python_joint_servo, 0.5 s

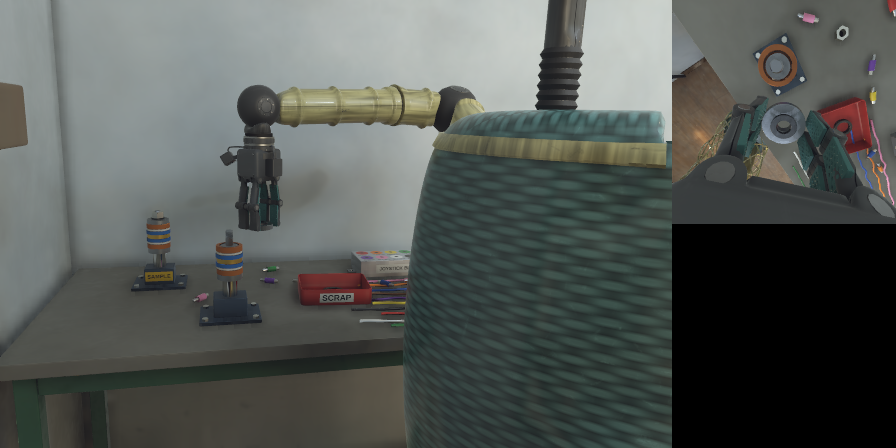R joints 122 50 71 115 111 88 -119, 643 -194 220, -1 0 -100, 1 -100 0, 52. Torso joints 608. Base. Camera -58 634 433, 52 -83 -20, -85 -53 3
arm.servo_j([2.134, 0.871, 1.241, 2.003, 1.945, 1.531, -2.084])
arm.gripper.move(0.052)
torso.move(0.608)
base.move(0.000, 0.000, 0.000)

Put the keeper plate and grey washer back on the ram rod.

arm.servo_j([2.092, 0.765, 1.254, 1.851, 1.941, 1.525, -2.130])
arm.gripper.move(0.046)
